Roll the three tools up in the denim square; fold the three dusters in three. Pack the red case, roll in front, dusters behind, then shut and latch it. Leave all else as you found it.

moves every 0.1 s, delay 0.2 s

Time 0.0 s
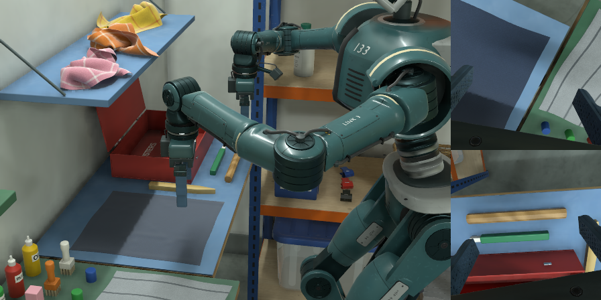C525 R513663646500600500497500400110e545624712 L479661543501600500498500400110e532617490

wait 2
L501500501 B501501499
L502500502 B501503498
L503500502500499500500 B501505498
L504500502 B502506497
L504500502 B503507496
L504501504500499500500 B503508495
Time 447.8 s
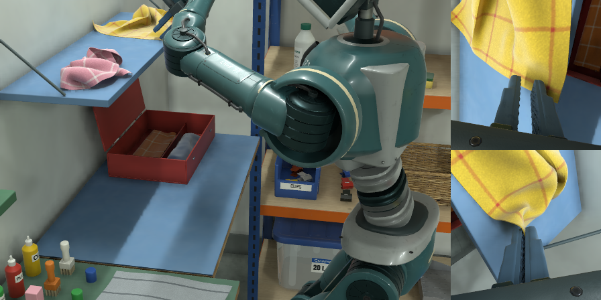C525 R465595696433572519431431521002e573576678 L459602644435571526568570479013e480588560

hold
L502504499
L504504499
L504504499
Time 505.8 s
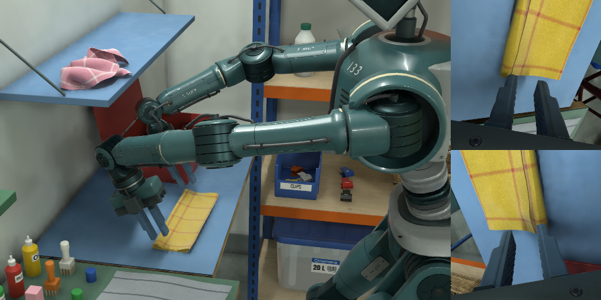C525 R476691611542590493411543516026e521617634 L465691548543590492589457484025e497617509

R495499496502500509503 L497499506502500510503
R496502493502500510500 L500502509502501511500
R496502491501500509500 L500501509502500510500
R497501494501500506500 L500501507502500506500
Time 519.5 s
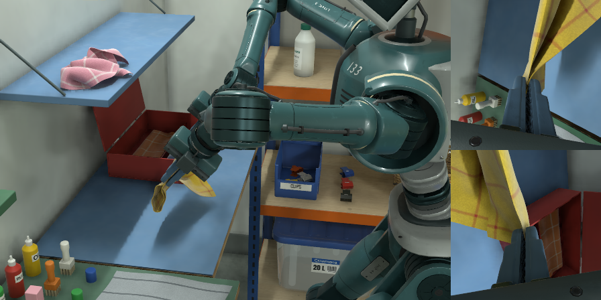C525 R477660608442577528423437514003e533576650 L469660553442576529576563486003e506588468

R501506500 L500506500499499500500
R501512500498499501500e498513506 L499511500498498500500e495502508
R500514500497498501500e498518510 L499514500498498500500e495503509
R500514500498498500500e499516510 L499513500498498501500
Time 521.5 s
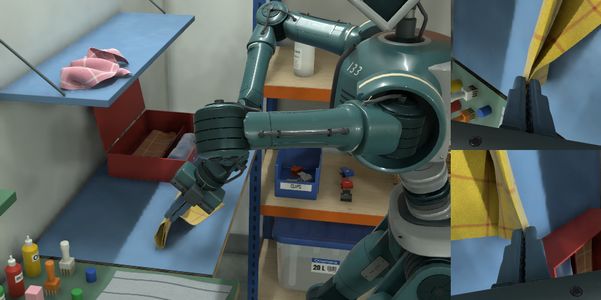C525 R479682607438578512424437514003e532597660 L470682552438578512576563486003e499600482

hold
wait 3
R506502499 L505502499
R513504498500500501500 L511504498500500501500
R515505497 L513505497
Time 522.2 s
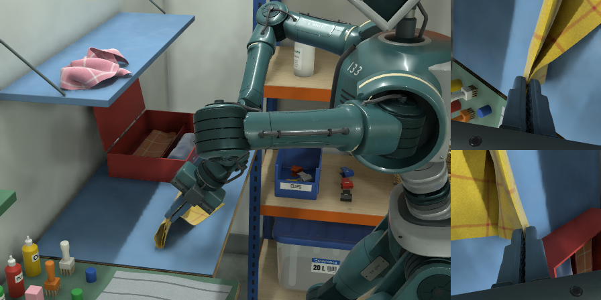C525 R479682607438578512424437514003e532597660 L470682552438578512576563486003e499600482

R513505497500500501500 L512505497500500501500
R511506498500500501500 L510506498500500501500
R511506498500500501500 L509506498500500501500
R509506498 L508506499500500501500
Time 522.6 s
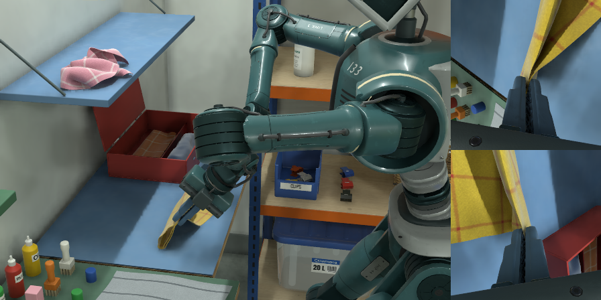C525 R484684606437577512424436514003e532600660 L475684551437577512576564486003e499602481

R509506498500500501500 L508506499
R509507498 L508507499500500501500
R508507499 L508508498
R508509499500500501500e498506498 L508509498
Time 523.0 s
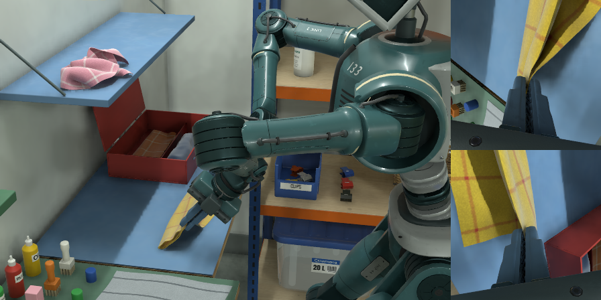C525 R489687605436576512425435514003e532603660 L479687550436576512575565486003e499605482

R509510498e496507495 L508511499500500501500
R509512498501500501500 L507513499
R507512498 L507513498500500501500e499508504
R504508499500500501500 L504508499
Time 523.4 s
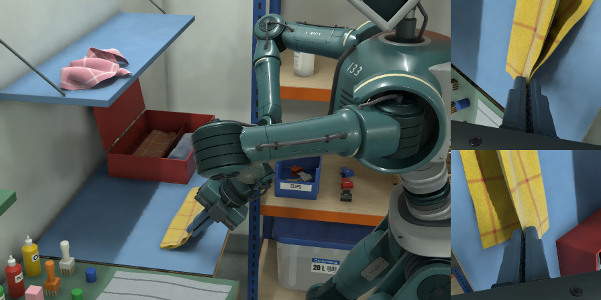C525 R492691605435575512426434514003e531606659 L482691550435575512574566487003e499609483

hold
hold
L500500500
R501500500 L501500500
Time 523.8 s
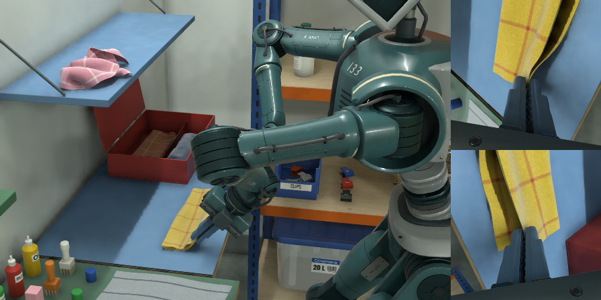C525 R494694604434574512427433513003e531609658 L484694549434575512573567487003e498611484

R505501499 L505501499
R509501499 L509501498
R510501498 L511501498
R510501498 L511501498
R510501498 L511501498
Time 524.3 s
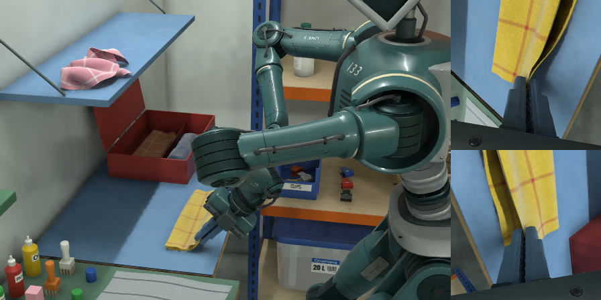C525 R497694604434574512427433513003e531610658 L487695549434575512573567487003e498612484

R510501498 L512501498
R510501498 L512501498
R510501498 L511501498
R510501498 L511502498
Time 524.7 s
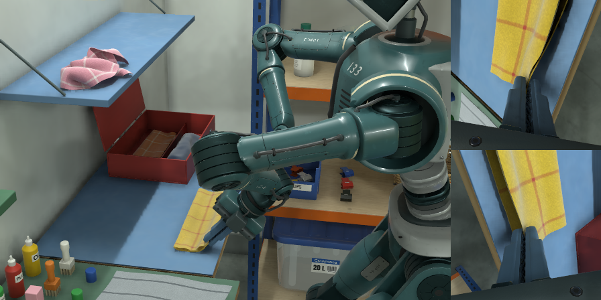C525 R502695603434574512427433513003e531612658 L492695548434575512573567487003e499614484

R511501498 L511502498
R510501498 L511501497e500503503
R509502498 L510501497e499500505
R506501499 L506501499
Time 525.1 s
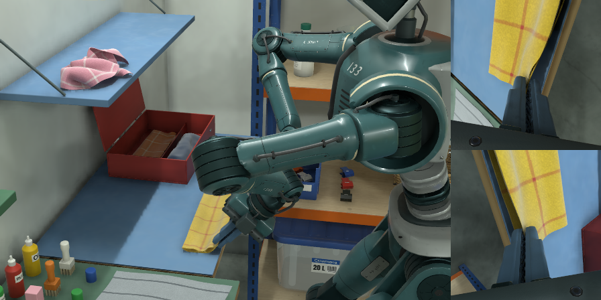C525 R506695602434574512427433513003e531614658 L497696547434575512573567487003e499616485

L502500500
hold
hold
R503501499 L503500500
R507501499e497500496 L506501499e499499506
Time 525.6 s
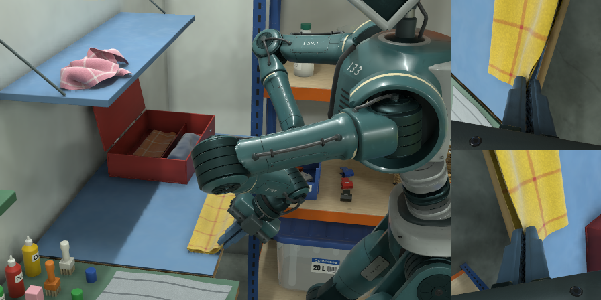C525 R508696602434574512427433513003e531615657 L499696546434575512573567487003e498617487

R508502499e495498493 L507501499e498497508
R507501499e495497492 L506501498e498497508
R508501499e495497492 L507501498e498498508
R507501499e495497492 L507501499e498498507
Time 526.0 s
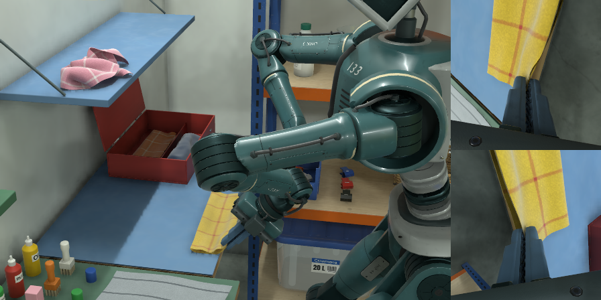C525 R511696602434574512427433513003e530615656 L501696546434575512573567486003e498616488

R504501499 L504500499e499498504
hold
hold
hold
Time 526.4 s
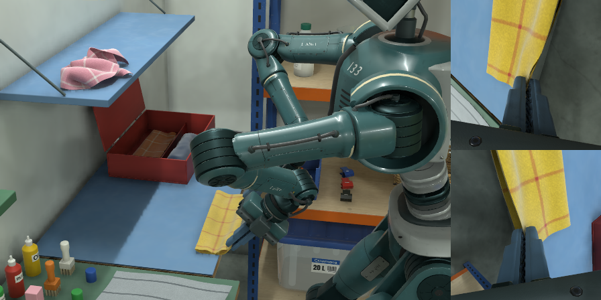C525 R513697601434574512427433513003e528614653 L504696546434575512573567487003e497615491

R498501501 L499500501
R496501501 L498500501
R494501502 L497500501
R495501501 L497500500
R497501501
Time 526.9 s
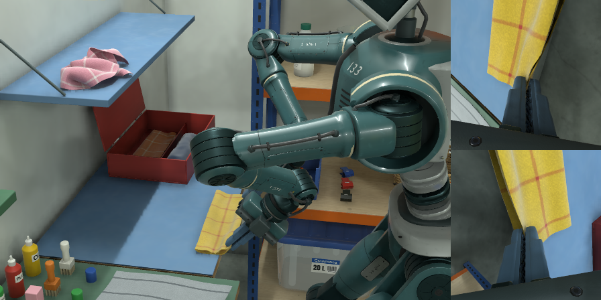C525 R512697601434574512427433513003e528614653 L503696546434575512573567486003e497615491

hold
hold
hold
R501500500
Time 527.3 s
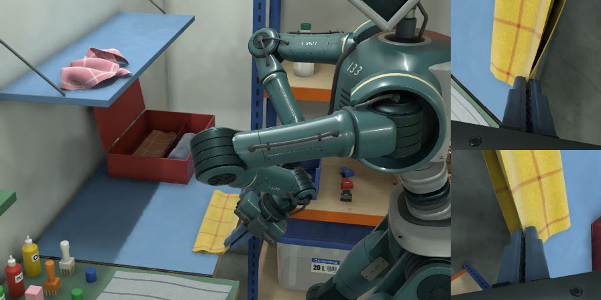C525 R511697602434574512427433513003e528613653 L502696546434575512573567486003e497615491

R502500499
hold
R500499500500500500540
R500498500500500499540
R499498500500500498540
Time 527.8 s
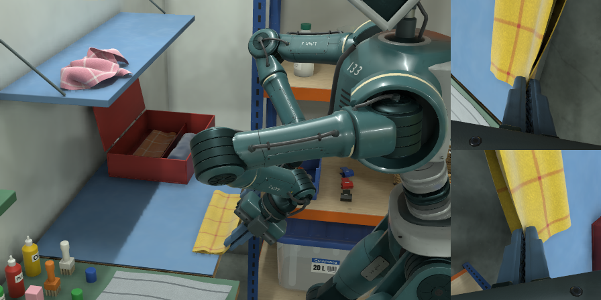C525 R511697601434574512427433513003e528614653 L502696546434575512573567487003e497615491

R498504500499500498540
R497510501499500499540
R497513502500500499535
R495512501
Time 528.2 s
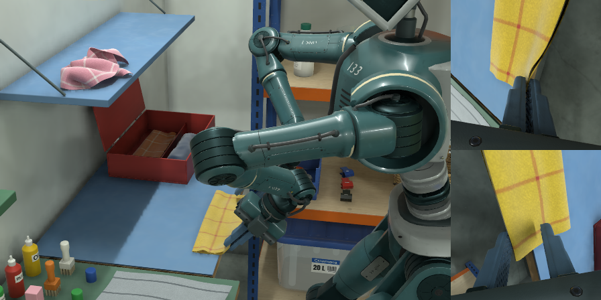C525 R511698601436576512425435514037e528613654 L502696546434575512573567487003e497615491

R490507501500500499500
R486502502
R485500503e499492500
R488500503500500500493
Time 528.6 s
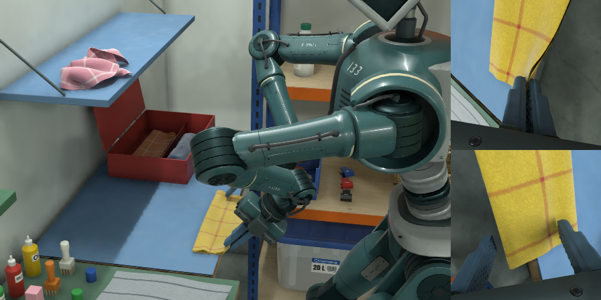C525 R507702602437577512425436514068e529615654 L502696546434575512573567487003e497615491

R493499501
R498496500500500500490
R500494500
R502492500500500500490
